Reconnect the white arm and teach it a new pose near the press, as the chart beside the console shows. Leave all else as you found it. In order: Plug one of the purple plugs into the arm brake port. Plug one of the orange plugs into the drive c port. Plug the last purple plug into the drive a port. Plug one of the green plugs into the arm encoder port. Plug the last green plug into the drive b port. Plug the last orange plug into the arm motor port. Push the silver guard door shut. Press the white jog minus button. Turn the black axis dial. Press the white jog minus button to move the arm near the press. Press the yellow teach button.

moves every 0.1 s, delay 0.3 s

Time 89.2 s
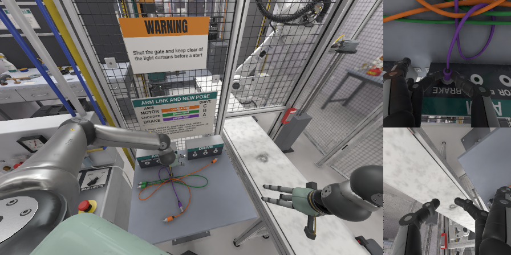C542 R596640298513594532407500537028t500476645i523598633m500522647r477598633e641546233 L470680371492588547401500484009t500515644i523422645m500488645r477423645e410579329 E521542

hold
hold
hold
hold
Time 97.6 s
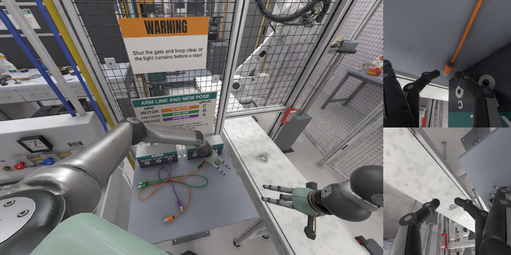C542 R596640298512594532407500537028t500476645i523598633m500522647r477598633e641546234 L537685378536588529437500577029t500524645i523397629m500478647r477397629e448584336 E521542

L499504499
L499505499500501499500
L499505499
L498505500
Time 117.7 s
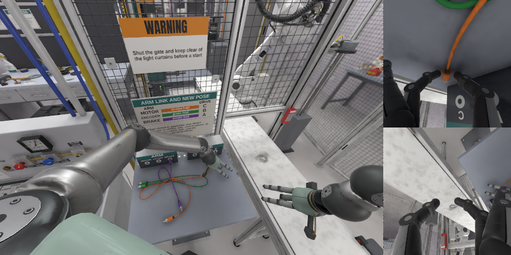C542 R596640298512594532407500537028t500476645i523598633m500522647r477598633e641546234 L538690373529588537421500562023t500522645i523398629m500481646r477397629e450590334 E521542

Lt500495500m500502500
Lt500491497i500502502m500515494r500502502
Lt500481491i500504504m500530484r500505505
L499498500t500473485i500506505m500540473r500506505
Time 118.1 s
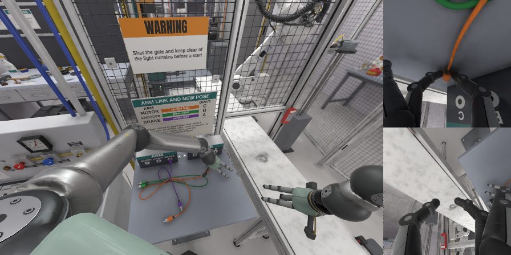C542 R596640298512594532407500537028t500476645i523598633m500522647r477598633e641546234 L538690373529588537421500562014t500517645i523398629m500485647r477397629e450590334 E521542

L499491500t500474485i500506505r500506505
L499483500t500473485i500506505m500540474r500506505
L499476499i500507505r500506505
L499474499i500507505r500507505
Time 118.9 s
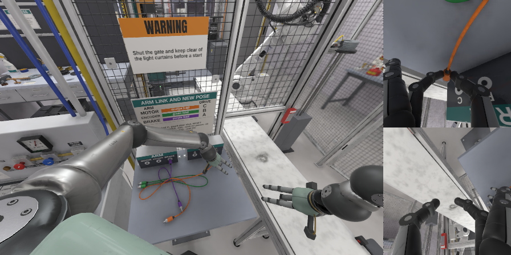C542 R596640298512594532407500537028t500476645i523598633m500522647r477598633e641546234 L538681373529588537421500562009t500514644i523409638m500487646r477408638e448586336 E521542

hold
hold
hold
hold
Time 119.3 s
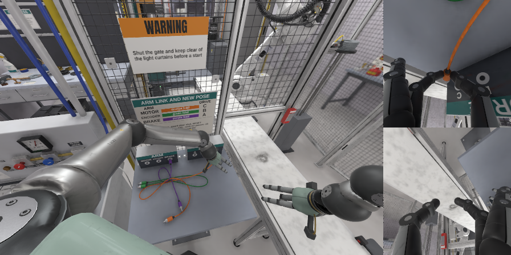C542 R596640298512594532407500537028t500476645i523598633m500522647r477598633e641546234 L538679373529588537421500562009t500514644i523414642m500487646r477412641e448586336 E521542

L500491499500498500500
L502482498500495500500
L504474496500490500500
L505473495499485501500
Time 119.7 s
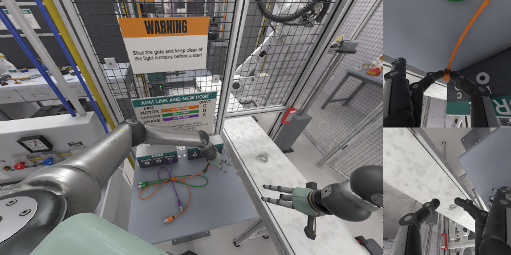C542 R596640298512594532407500537028t500476645i523598633m500522647r477598633e641546234 L538679373529588537421500562009t500514644i523415642m500487646r477413641e448586336 E521542

L507481494499482501500
L507493494499482500500e528502497
L507500494499482500500e529504495
L507501495499481500500e531506493
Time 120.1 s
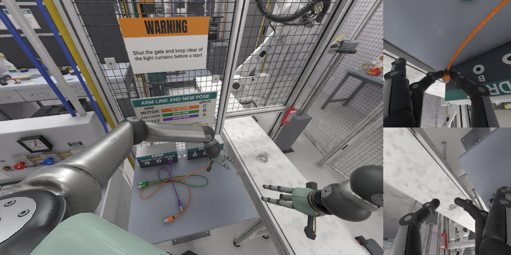C542 R596640298513594532407500537028t500476645i523598633m500522647r477598633e641546234 L540670372523589540413500550009t500514644i523415642m500487646r477413642e451584337 E521542

L506502493499481501500e532506492
L506501494499481501500
L507501494499481500500
L506502495499482500500
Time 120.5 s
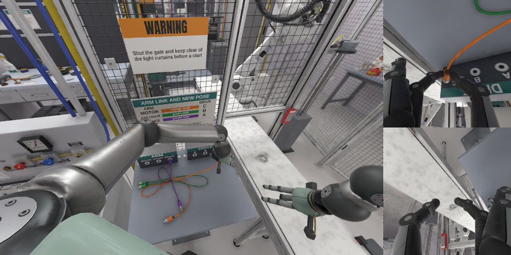C542 R596640298512594532407500537028t500476645i523598633m500522647r477598633e641546234 L543669370512590543403501524009t500514644i523415642m500487646r477413642e462585335 E521542

L504506501500483501500
L502510509500485500500
L498514518500490500500
L494516525500495500500
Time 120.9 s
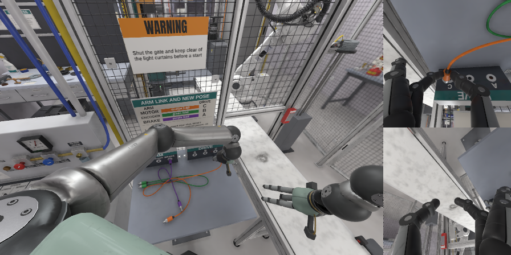C542 R596640298512594532407500537028t500476645i523598633m500522647r477598633e641546234 L545671368499590543400500496009t500514644i523415642m500487646r477413642e475587331 E521542

L494514523
L495510516
L497505508
hold
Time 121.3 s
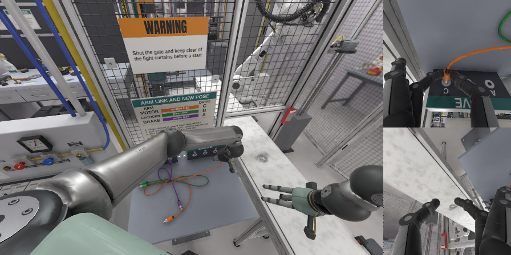C542 R595640298512594532407500537028t500476645i523598633m500522647r477598633e640546234 L545677375491591541402500480009t500514644i523415642m500487646r477413642e483588327 E521542

hold
hold
L498499499
hold
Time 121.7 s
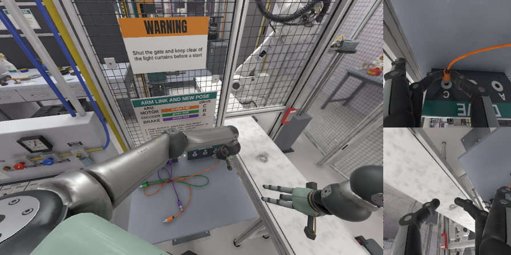C542 R596640298512594532407500537028t500476645i523598633m500522647r477598633e641546234 L545680380491591541402500480009t500514644i523415642m500487646r477413642e484589326 E521542

L498499500500499500500
L497499502501497500500
L497500503502496500500
L497500504502497500500
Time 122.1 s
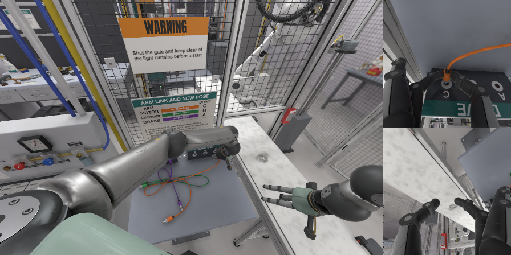C542 R595640298512594532407500537028t500476645i523598633m500522647r477598633e641546234 L544680380492591542402500480009t500514644i523415642m500487646r477413642e484589326 E521542

L497499504
L496498505
L496499505
L496499504
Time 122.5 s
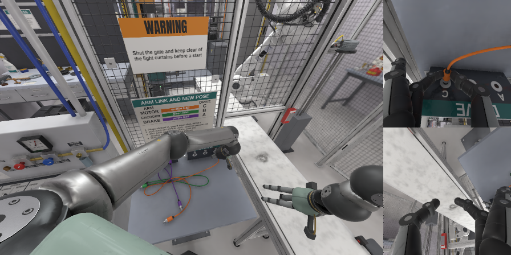C542 R595640298512594532407500537028t500476645i523598633m500522647r477598633e641546234 L544680382489590543403500476009t500514644i523415642m500487646r477413642e485589325 E521542

hold
hold
hold
hold
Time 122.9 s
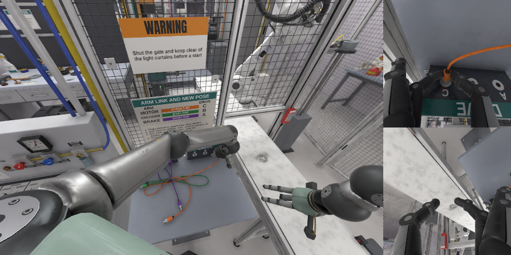C542 R595640298512594532407500537028t500476645i523598633m500522647r477598633e641546234 L543680383490590543403500476009t500514644i523415642m500487646r477413642e486589326 E521542

L497499503
L496499505
L496499507
L496499508501501500500
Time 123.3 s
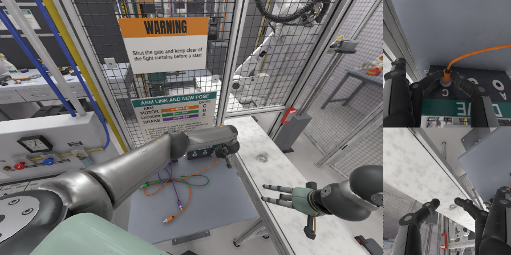C542 R595640298512594532407500537028t500476645i523598633m500522647r477598633e640546234 L543680383490590543403500476009t500514644i523415642m500487646r477413642e486589326 E521542

L495498509501501500500
L494498511501501500500
L494499512
L494500513
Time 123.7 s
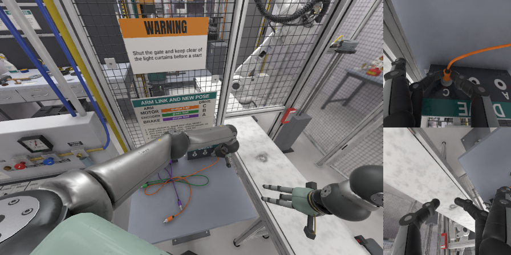C542 R595640299512594532407500537028t500476645i523598633m500522647r477598633e640546235 L543680385490590543403500478009t500514644i523415642m500487646r477413642e486589326 E521542

L495499512501500500500
hold
hold
hold
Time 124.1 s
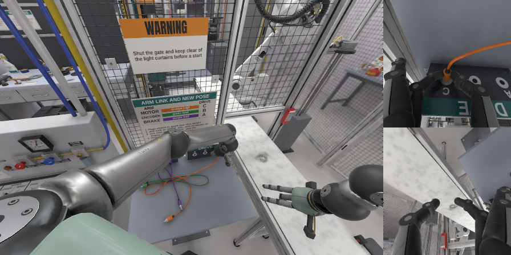C542 R596640299512594532407500537028t500476645i523598633m500522647r477598633e641546236 L543680387491590543402500479009t500514644i523415642m500487646r477413642e486588327 E521542

hold
hold
hold
L495500507
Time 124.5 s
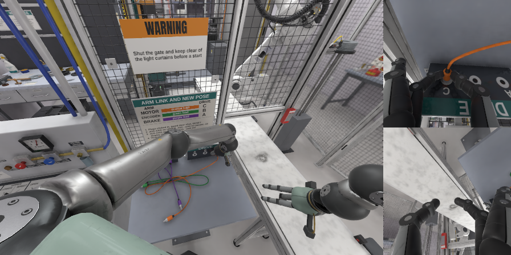C542 R595640299512594532407500537028t500476645i523598633m500522647r477598633e641546236 L543680387491590542402500479009t500514644i523415642m500488646r477413642e486588327 E521542

L496500503
L497500499
L498500495501500500500
L498500495
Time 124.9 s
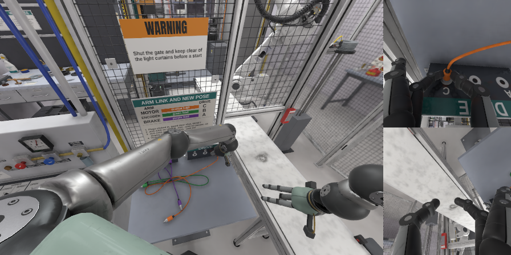C542 R595640299512594532407500537028t500476645i523598633m500522647r477598633e640546236 L543680387491590543402500479009t500514644i523415642m500488646r477413642e486588327 E521542

hold
hold
hold
hold
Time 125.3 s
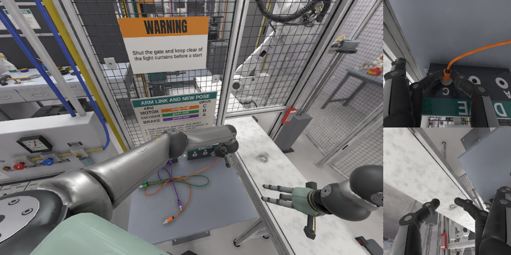C542 R595640298512594532407500537028t500476645i523598633m500522647r477598633e641546234 L543680384491589544402500479009t500514644i523415642m500487646r477413642e484589325 E521542

hold
hold
L498498499500500500500
hold
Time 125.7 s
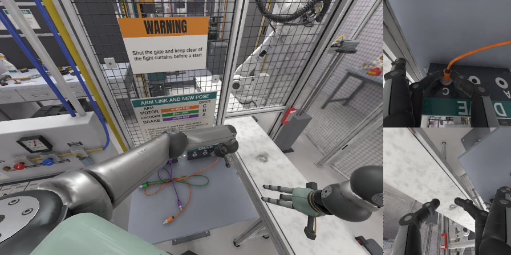C542 R595640298512594532407500537028t500476645i523598633m500522647r477598633e641546233 L543680385491589544402500479009t500514644i523415642m500487646r477413642e484589326 E521542

hold
L498499498
L498499499
hold
hold
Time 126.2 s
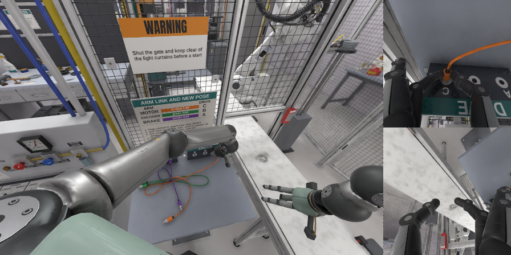C542 R595640298512594532407500537028t500476645i523598633m500522647r477598633e641546234 L543680385491589544402500479009t500514644i523415642m500487646r477413642e484589326 E521542

hold
Lt500475487m500538476
Lt500487495m500520491
Lt500501500m500501500
Lm500499500
hold
Lt500500499m500500499
Lt500501500
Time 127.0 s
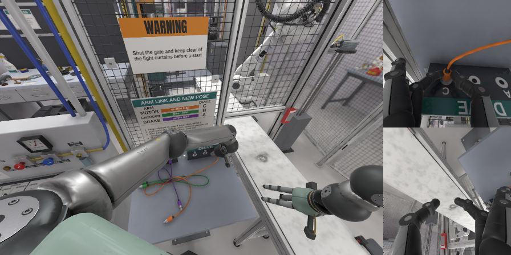C542 R595640298512594532407500537028t500476645i523598633m500522647r477598633e641546234 L543680385491589544402500479012t500516644i523415642m500486647r477413642e484589326 E521542

Lt500506500i500498499m500495500r500498499
Lt500509500i500491494m500492500r500492494
Li500488491r500489492
Lt500504500m500496500
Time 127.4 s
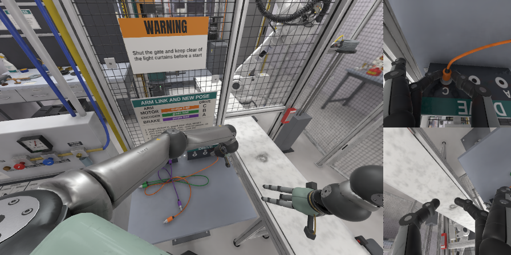C542 R595640298512594532407500537028t500476645i523598633m500522647r477598633e641546234 L543680385490589544402500479015t500517644i523415642m500484646r477413641e484589326 E521542

Lm500499500
Lt500500501r500496496
L499494497i500495496r500496496
L499487495
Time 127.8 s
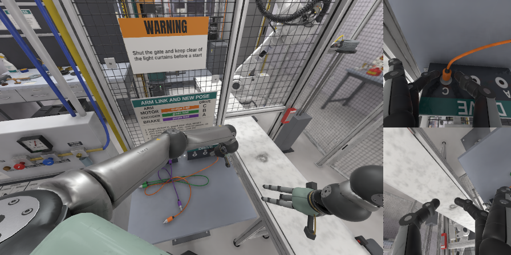C542 R595640298512594532407500537028t500476645i523598633m500522647r477598633e641546234 L543680385490589544402500479029t500524644i523407637m500477646r477404635e484589326 E521542

L500478491r500497498
L502469485i500495496
L501468477499502500500i500497497r500496497
L499470471499507500500i500496497r500495496e486492509
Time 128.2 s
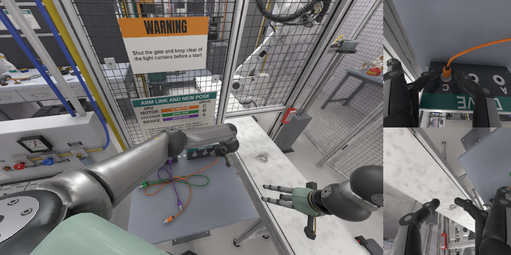C542 R595640298512594532407500537028t500476645i523598633m500522647r477598633e641546234 L543677384490589544402500479029t500524645i523406636m500477646r477404635e483588327 E521542

L493480474500512500500i500496496e478493511
L488492481500516500500
L485501487499518500500i500496497
L485503489499519500500
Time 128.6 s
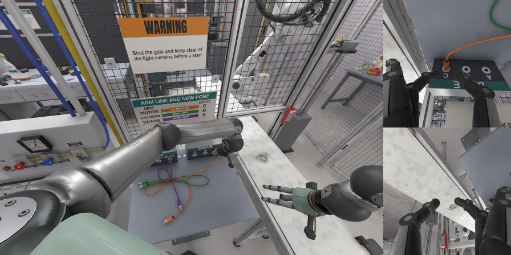C542 R595640298512594532407500537028t500476645i523598633m500522647r477598633e640546234 L544664374495589545401501487029t500524645i523405635m500477646r477399631e478585331 E521542

L487502489500519500500
L487501488500519500500i500496497
L486501488500519500500i500496496
L486502488500519500500i500496496
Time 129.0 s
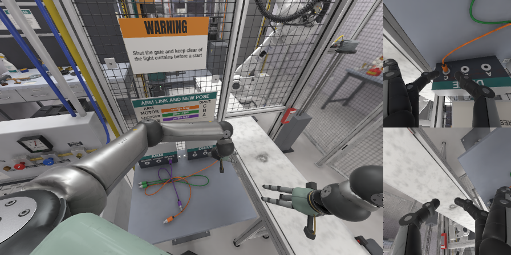C542 R596640298512594532407500537028t500476645i523598633m500522647r477598633e641546234 L539664368506589544401500513029t500524645i523402634m500477646r477397629e464585335 E521542

L486502488499519500500
L486502489499518499500
L487502490500518499500
L487502489500519500500
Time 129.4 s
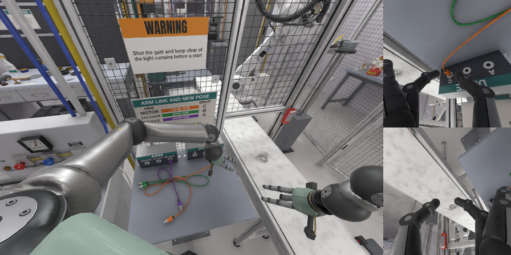C542 R596640298512594532407500537028t500476645i523598633m500522647r477598633e641546234 L534665363518589541409500541029t500524645i523399630m500477646r477397629e449585336 E521542

L487501489499519500500
L487501489500519499500e474494497
L487502489500519499500e476493497
L486502489500519500500
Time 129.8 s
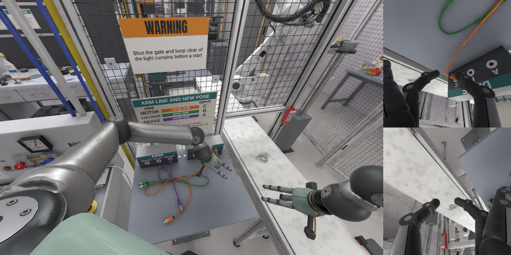C542 R596640298512594532407500537028t500476645i523598633m500522647r477598633e641546234 L529666359529589534424500565029t500524645i523397629m500477646r477397629e436583336 E521542

L487501490500519500500
L488501489499519499500
L487501489499519499500
L487502489500518500500
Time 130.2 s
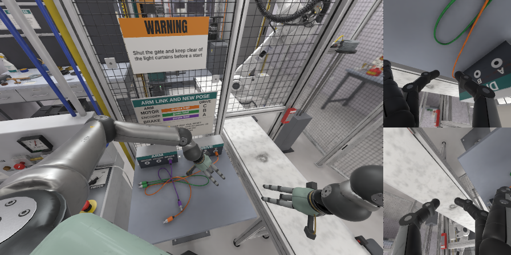C542 R596640298512594532407500537028t500476645i523598633m500522647r477598633e641546234 L523667354538589525446500584029t500524645i523397629m500477646r477397629e425580335 E521542

L488502490500518500500
L487502490500519500500
L488501489500519499500
L488501489499519499500
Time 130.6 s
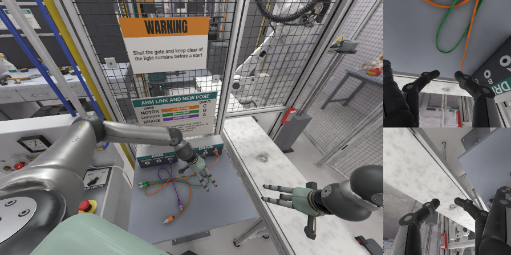C542 R596640298512594532407500537028t500476645i523598633m500522647r477598633e641546234 L518668350543589513471500596029t500524645i523397629m500477646r477397629e417579332 E521542

L488501489499519500500
L487502490500518500500
L488502489500519500500
L488501489499519500500e502493503
